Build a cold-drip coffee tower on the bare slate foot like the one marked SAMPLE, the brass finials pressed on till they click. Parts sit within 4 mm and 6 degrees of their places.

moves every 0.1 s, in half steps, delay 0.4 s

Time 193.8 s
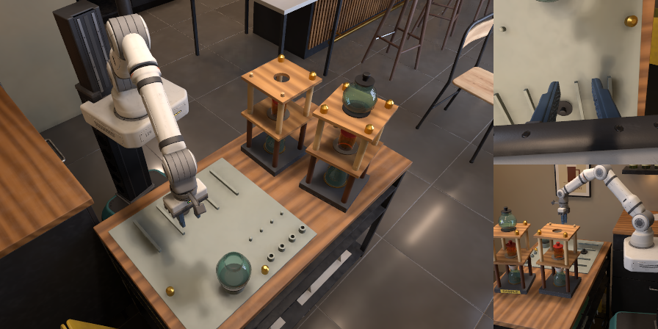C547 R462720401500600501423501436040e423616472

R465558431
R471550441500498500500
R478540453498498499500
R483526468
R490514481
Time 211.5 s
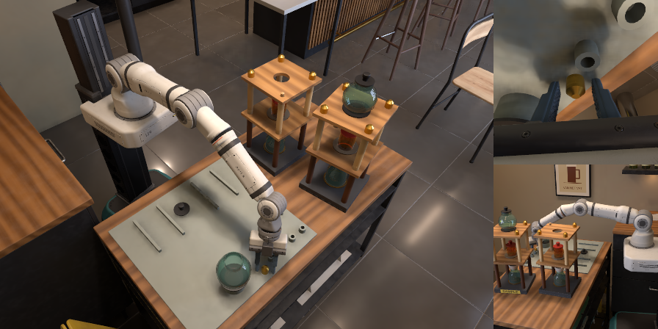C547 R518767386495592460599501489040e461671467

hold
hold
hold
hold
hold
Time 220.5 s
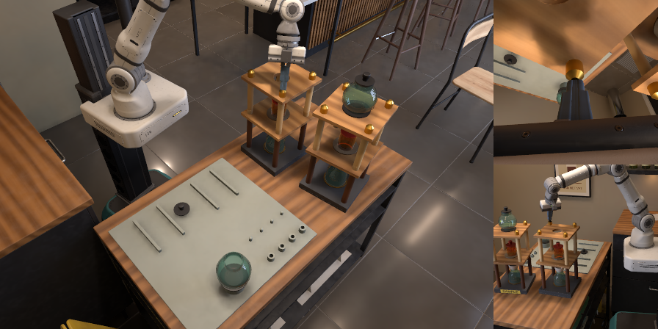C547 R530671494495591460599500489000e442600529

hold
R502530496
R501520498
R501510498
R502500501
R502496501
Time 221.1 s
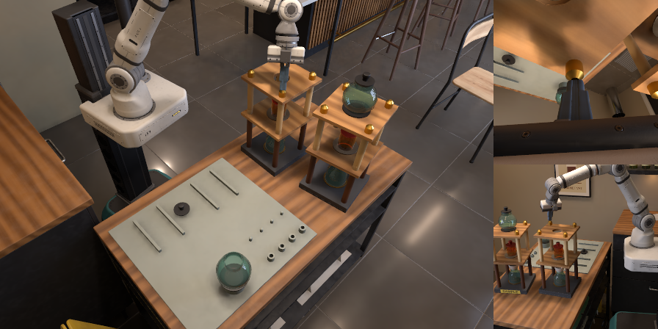C547 R530671494497591459599499489000e442600529

R500494500
hold
hold
hold
R500490504500500500540
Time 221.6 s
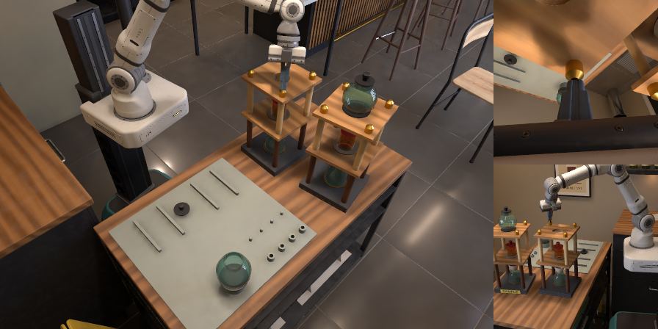C547 R530671494495591460599500489000e442600529

R500480504500500500540
R494476483500500500540
R484482455502500501540
R474498426503500499540
R470516410503500499540
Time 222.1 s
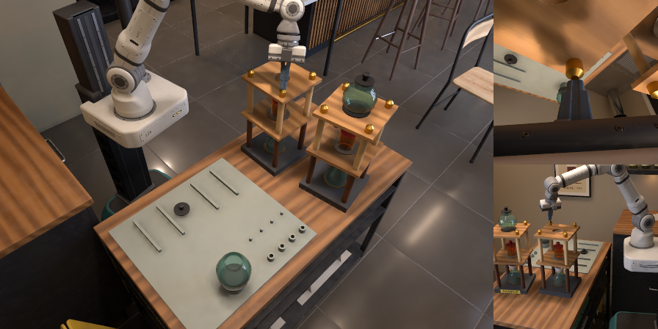C547 R530670494495591460599500489000e441600529

R466528404503500499540
R469536403
R470538406
R469538407503500499500
R469540407
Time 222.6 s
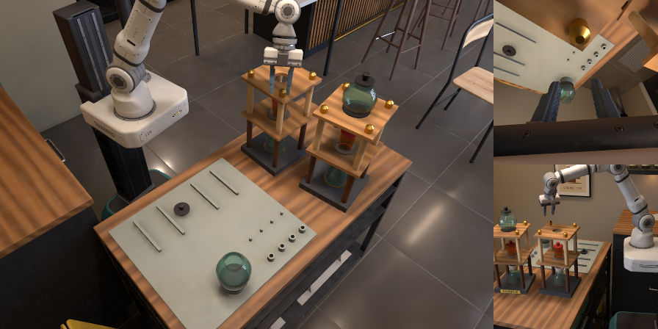C547 R525668480495592461599501489044e439599524

R469542407503500499500
R471542408
R471540408503500499500
R471542408
R471544408503500499500
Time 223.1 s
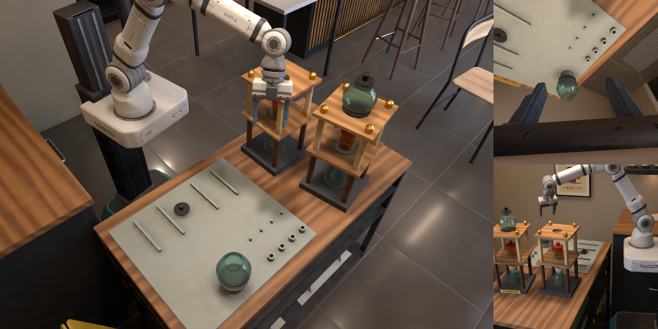C547 R517678454496593464599500489075e438600514

R472544409503500499500
R470544410
R470546410503500499500
R471546411
R472546409503500499500
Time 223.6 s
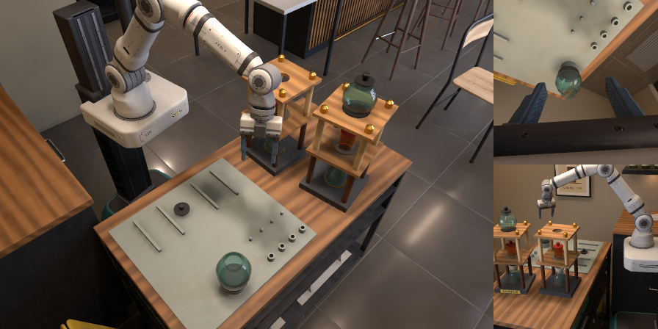C547 R510689432496594466599500489075e439606500

R471546411
R470544413
R474542419500500500500
R479536431502500501500
R482528445
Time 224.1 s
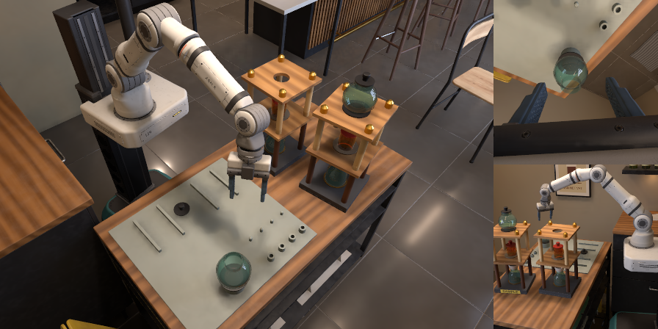C547 R503701407496595469599500489075e441617484

R486518463
R493510480
R496504491
hold
R500500500501500498500
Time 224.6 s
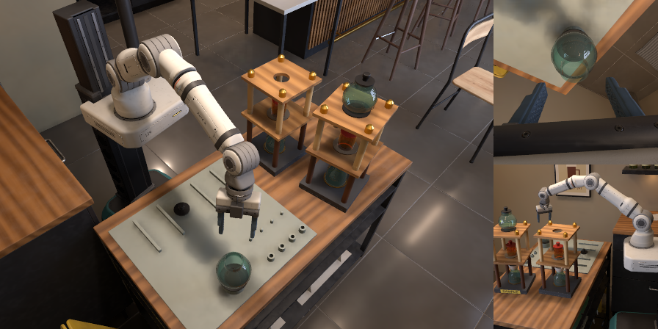C547 R496713384496596472599501489075e442630471

hold
hold
R501506498
R500516496
R499532490
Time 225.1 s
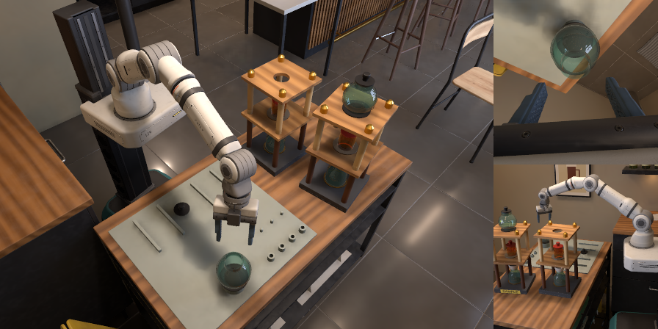C547 R495715381496596472599500489075e442633469

R498546487
R499554486
R497556485
R498552483
R499544486
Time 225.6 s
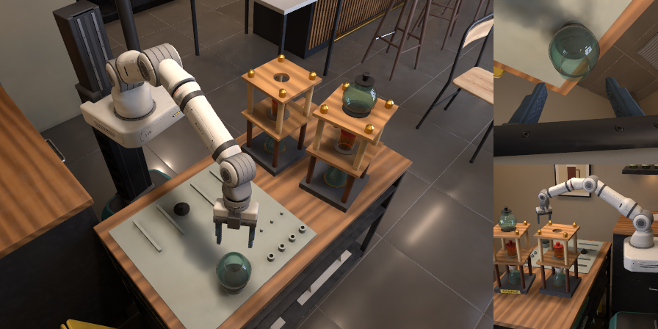C547 R495718380497596472599500489075e442635467

R498530492
R498518495
hold
hold
hold
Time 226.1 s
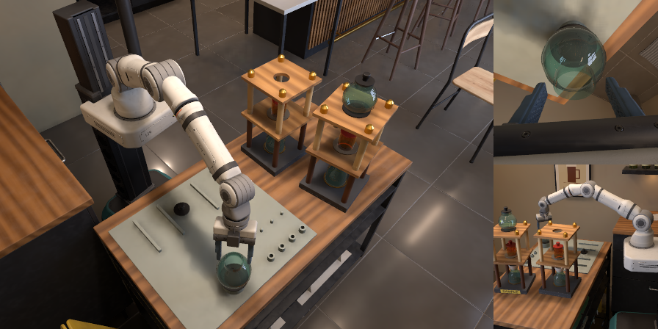C547 R495733376497596472599500489075e444644463

hold
R500500500499500502460
R500500500499500502460
R500500500500500500460
R500498500500500500460
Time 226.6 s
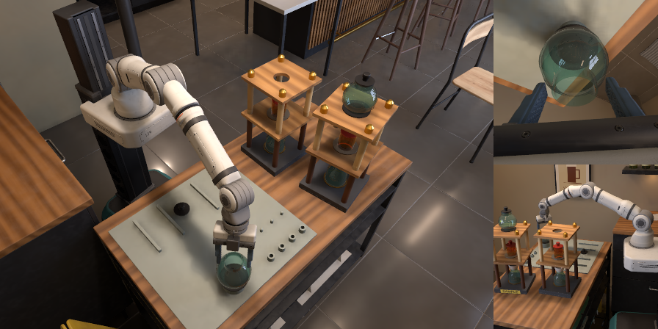C547 R494735375497596472599500489075e444646462

R500498500500500500460
R500498500500500500490
R499496502498500499490
R499488502498500499490
R500476500
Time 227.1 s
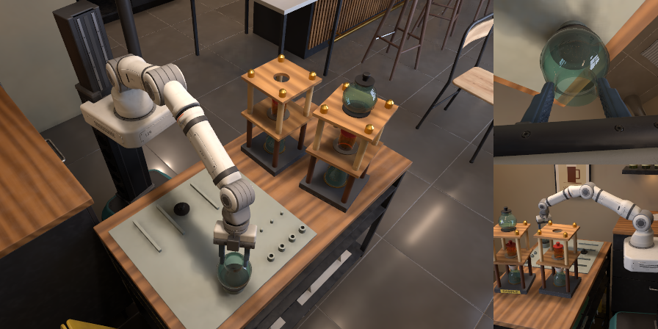C547 R494735375496596471599501489055e444646462

R500466500
R500458500
R500454500
R501450503
R503442515
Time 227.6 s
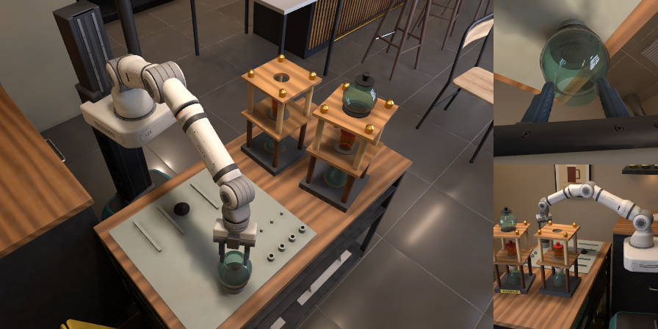C547 R495732375496596471599500489055e444644463

R507430529
R511418547
R516412562
R519412570
R519416574
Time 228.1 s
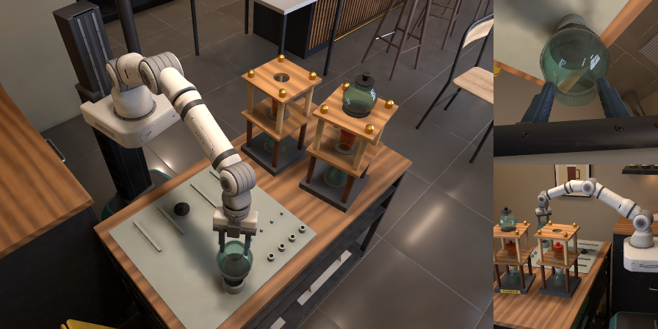C547 R495719377496596471599500489055e443639465

R518418576
R519420577
R521422578
R520424580
R521426582
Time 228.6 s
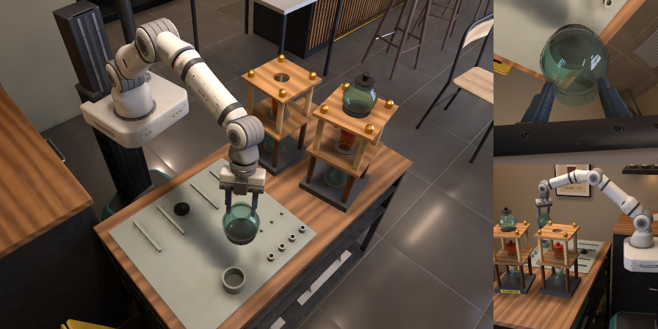C547 R499696394496596471599500489055e441622478

R520428584
R522430585
R522432585
R522434588
R523436590
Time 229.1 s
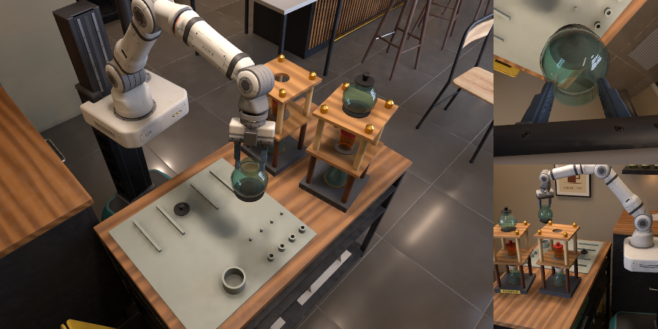C547 R505676416496596471599500489055e438609493

R523440590
R525442591
R524446593
R525448596
R524452598
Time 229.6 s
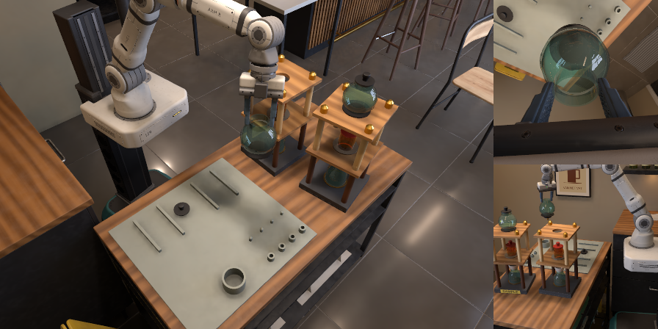C547 R510660438496596471599501489055e434601507

R526454599
R526458601
R526462601
R526466601
R526468601
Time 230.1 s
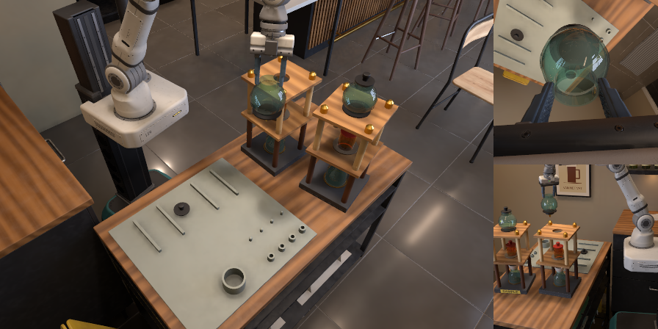C547 R516646463496595470599501489055e433597518

R527474604
R526478606
R527480604
R526484599
R523488583
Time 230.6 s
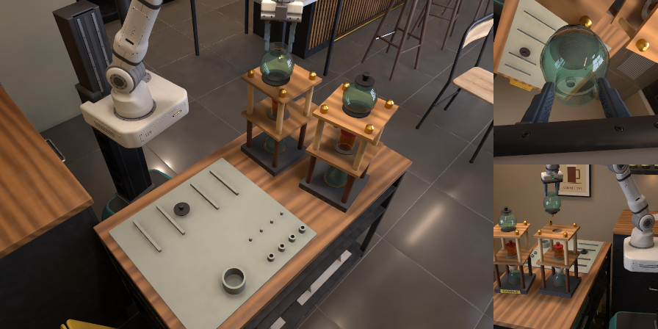C547 R524635494496595470599501489055e435597527

R518492567
R512494545
R506496526
R500496512
hold
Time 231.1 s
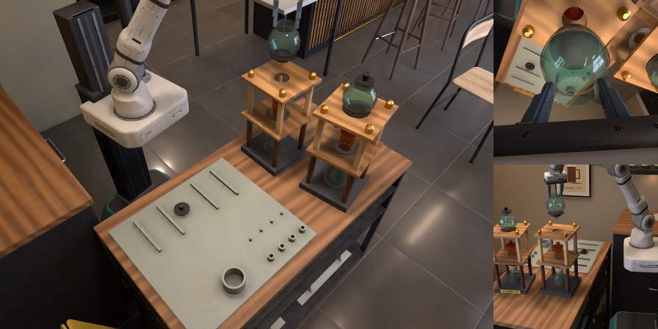C547 R530631518496595470599501489055e442600536

hold
R500498500
R501500498
R500508496
R498520492
R495536488502500501500
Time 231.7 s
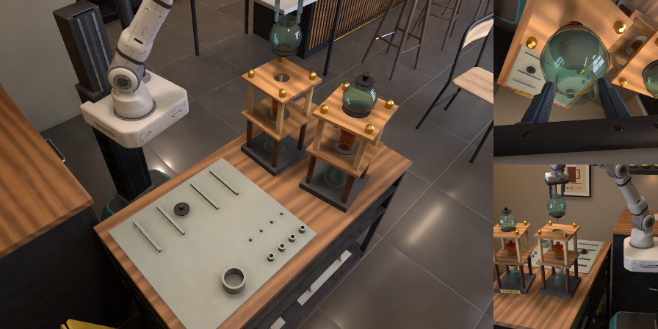C547 R531631525496595470599501489055e444601538

R497548485
R498546487
R498538495
R498524499
R498516499
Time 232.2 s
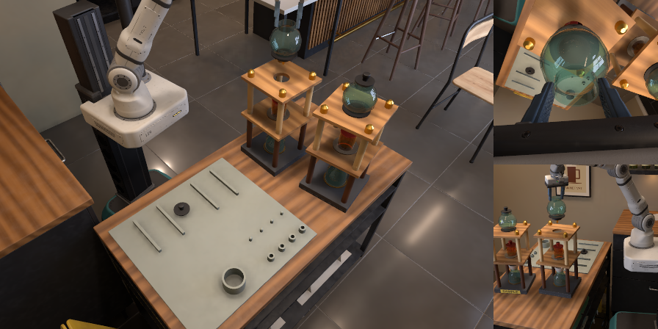C547 R531634524496595471599501489055e443600538

R500516500
R499518502
R499520502
R500524500
R500526500
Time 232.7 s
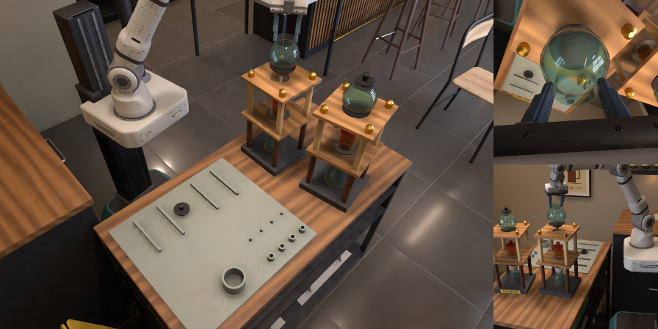C547 R531645521496596471599501489055e441599537

R499526502
R497522501
R498516499
R500508500
hold
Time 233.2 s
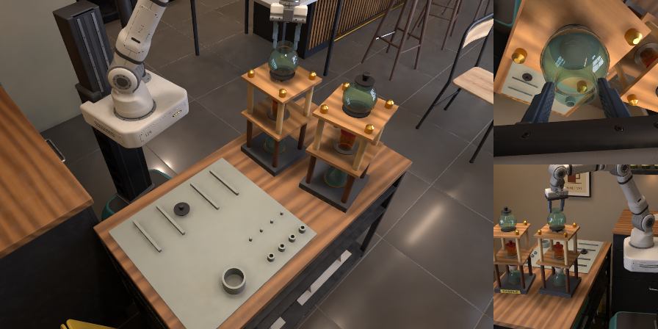C547 R531651522496596471599501489055e440599537

hold
hold
hold
hold
R500502500500500500519
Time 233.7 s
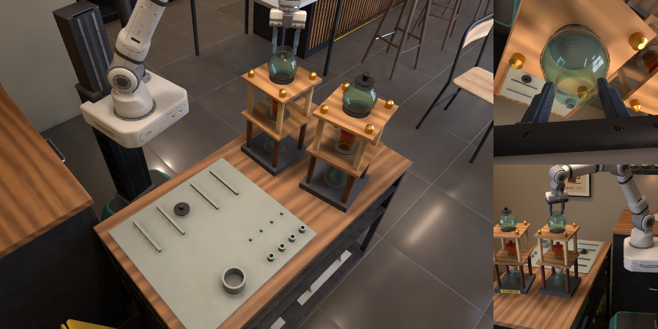C547 R531656522496596471599501489055e440599537

hold
hold
hold
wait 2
R500496500
R500488504
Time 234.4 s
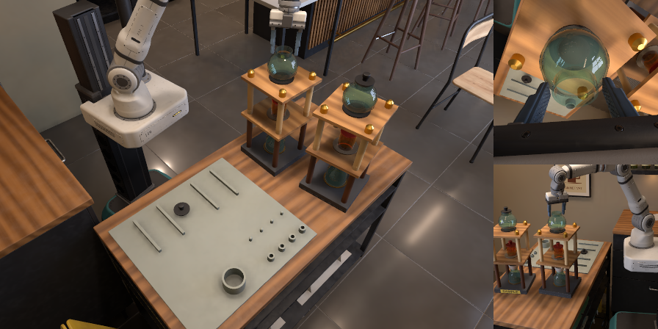C547 R531656522496596471599501489071e440599537

R499476506
R493456505500502500500
R481442497
R454458472500504500500
R428488444497504501500
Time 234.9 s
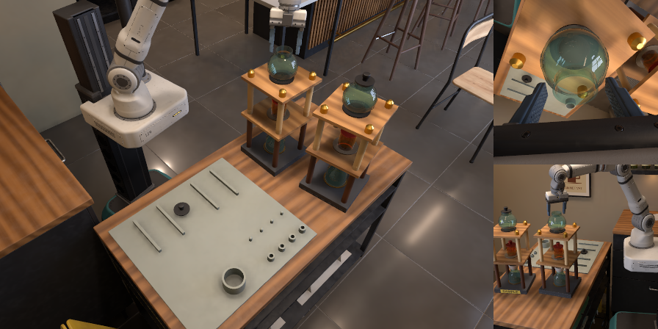C547 R531654522496596471599501489074e440599537

R415512430497506501500
R417528431497506501500
R424542435497506501500
R426550436497508501500
R427556437497508501500
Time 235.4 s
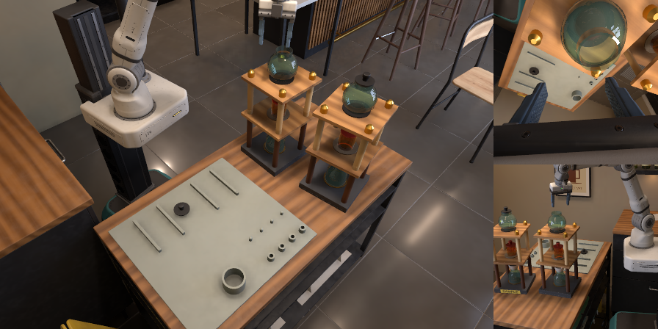C547 R519646514495595470599501486074e432594535

R430560441497508501500
R433564443497508501500
R435570444497508501500
R439574446497508501500
R439576448496508503500
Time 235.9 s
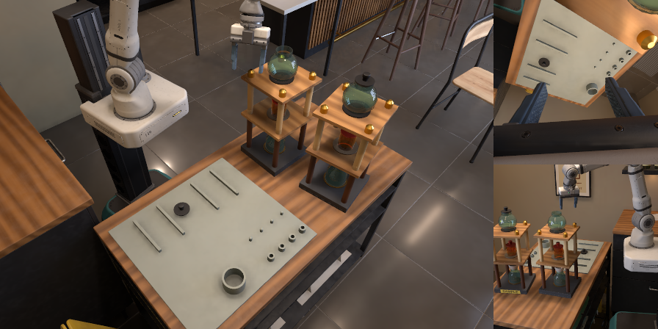C547 R501657498493595469598501480074e414588532

R443578450496508503500
R445580451497508501500
R446582452497508501500
R446582452496508500500
R447586455497508501500
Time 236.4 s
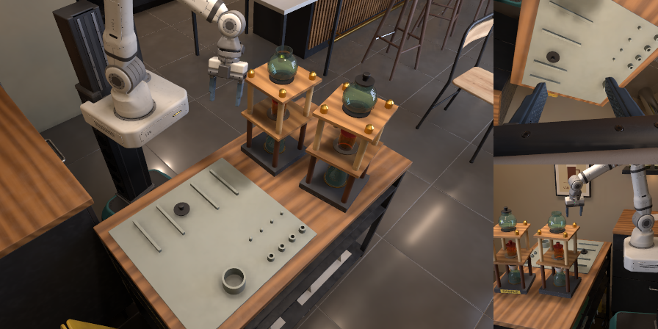C547 R484677483490594467596501472074e408587530

R449586456497508501500
R452588458496508503500
R454590459496508503500
R454590459497508501500
R454590459497506501500
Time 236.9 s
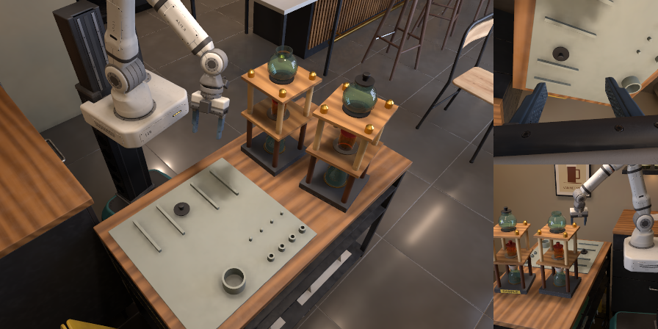C547 R467702468486593466593501464074e411588525

R455590462497506501500
R460586464497506501500
R468574471
R476560478497502501500
R484540487
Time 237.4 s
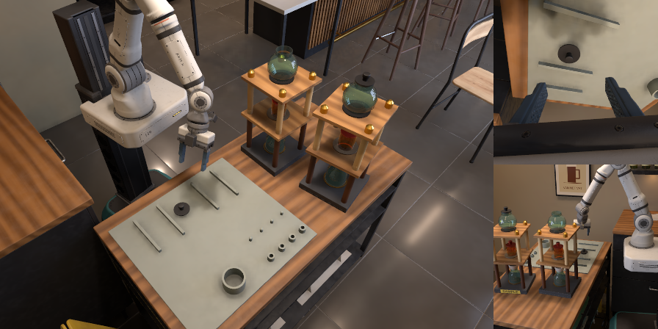C547 R455727457483592465591501458074e423594511

R493524492500502500500
R497510496
hold
hold
hold
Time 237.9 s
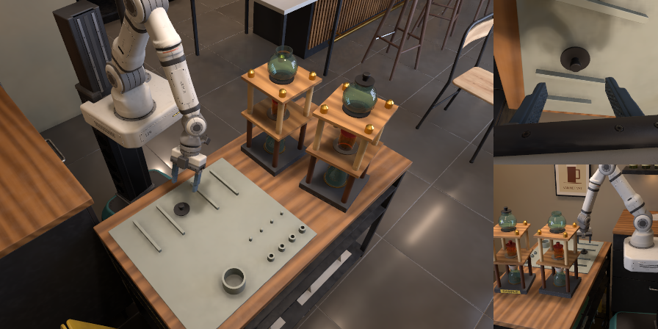C547 R448743451481591464589501455074e432603497

R500500500
R498504499500500500466
R497510496
R494522490
R493538484498498499500
R490550481
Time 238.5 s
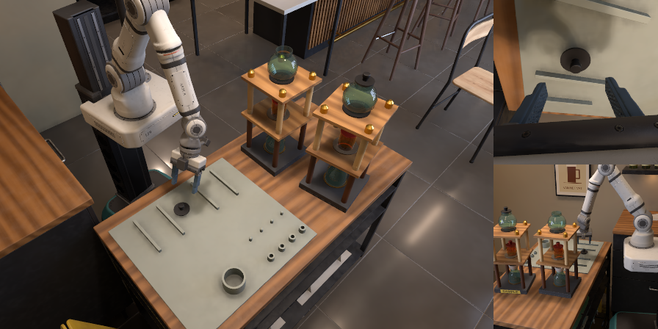C547 R448744450481592465589501455074e433604496

R488552480
R488550480
R492546482
R494536485
R494524490
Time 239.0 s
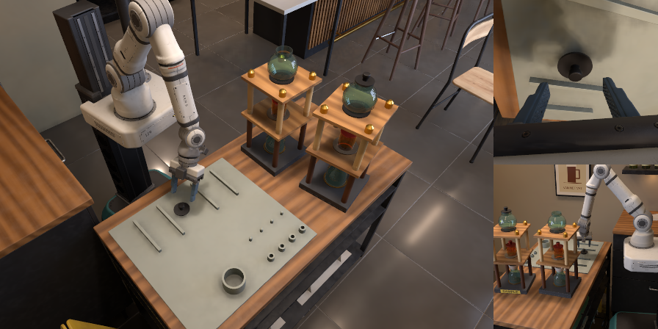C547 R446752447482591464589500455068e436610489

R496512495
hold
hold
hold
hold
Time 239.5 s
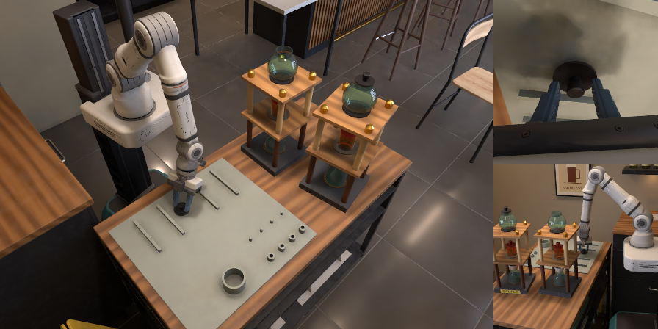C547 R444763443482591464589500455040e440619481

R500500500500500500460
hold
hold
hold
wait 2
R500496500
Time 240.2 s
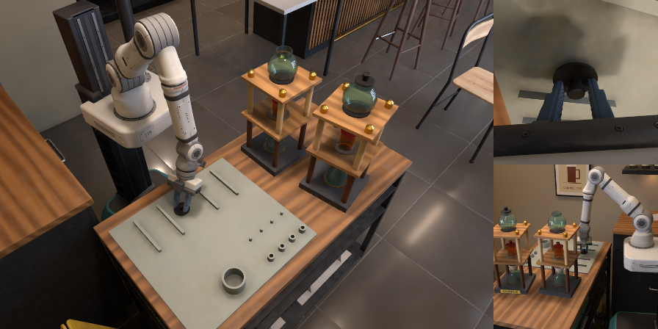C547 R444764443482591464589500455026e440619480

R500488500
R500478500
R502464501
R504452505
R513434514
R525418525500496500500
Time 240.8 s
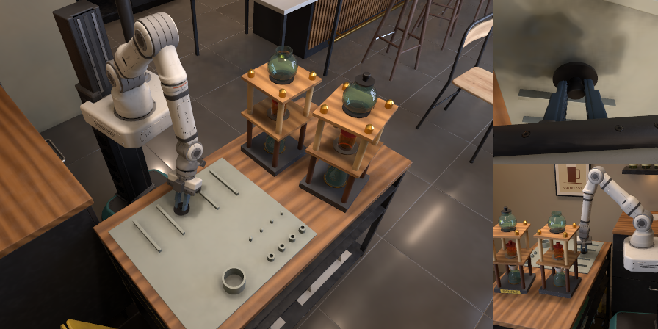C547 R444763443482591464589500455020e439618481

R535410535
R540408540500496500500
R545410543502494501500
R547410544502494501500
R548410545500494500500
